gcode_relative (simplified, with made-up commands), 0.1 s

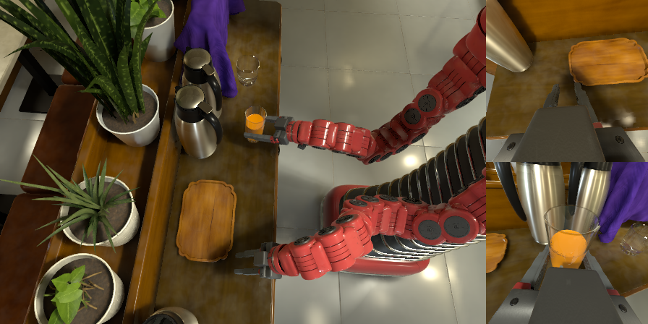R 694 -88 102, 86 -30 -42, -33 -94 0, 59. L 702 340 104, 64 0 -77, 0 -100 0, 30. Camera 697 458 1002, 2 -42 -91, -100 -7 1

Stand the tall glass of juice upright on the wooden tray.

T1 G91 G1 X5.7 Y22.9 Z0.5 A0.4 B-0.2 C4.3 S48.7
